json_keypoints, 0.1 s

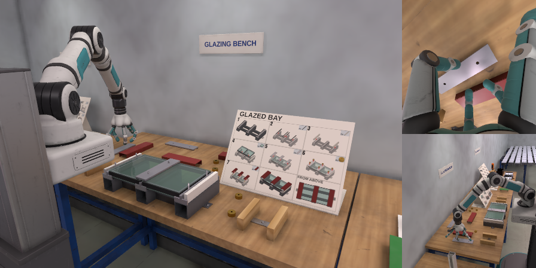R 593 348 45, 0 0 -100, 7 -100 0, 62, tips 0 -39 141, 113 -36 129, 23 31 140, -23 32 141, -111 -36 131. Base. Camera -368 -769 512, 80 52 -30, 54 -84 -2
{"arm": {"points": [592.8, 348.2, 164.6, 589.7, 389.3, 44.7, 595.6, 307.6, 44.5], "thumb": [0.0, -38.9, 140.6], "index": [113.0, -36.4, 129.1], "middle": [22.6, 31.5, 140.4], "ring": [-23.2, 31.8, 140.5], "little": [-111.4, -36.2, 130.6]}, "base": [0.0, 0.0, 0.000]}

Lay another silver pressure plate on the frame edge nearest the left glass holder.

{"arm": {"points": [593.3, 348.3, 159.4, 590.1, 389.4, 39.5, 596.0, 307.7, 39.3], "thumb": [0.0, -38.8, 140.7], "index": [113.0, -36.4, 129.3], "middle": [22.7, 31.3, 140.4], "ring": [-23.1, 31.9, 140.8], "little": [-113.1, -36.7, 128.8]}}
